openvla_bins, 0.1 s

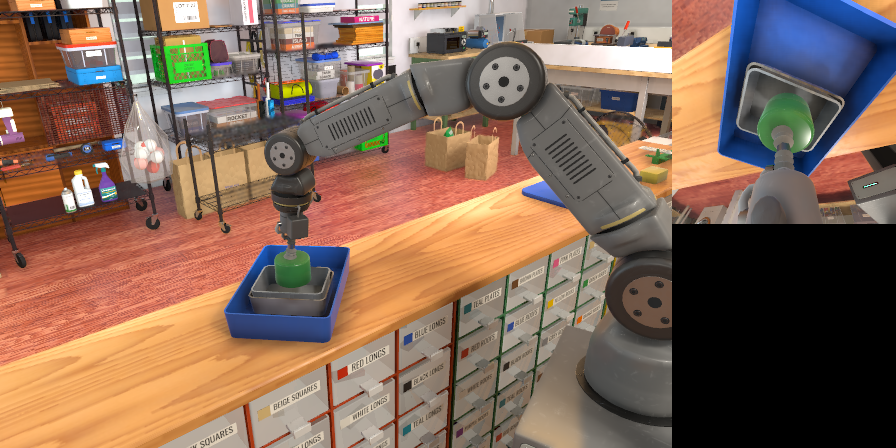R -81 60 933, -4 92 39, 90 -14 41, 0. Camera 510, -4 -92 -39

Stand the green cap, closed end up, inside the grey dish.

129 135 131 128 128 128 0
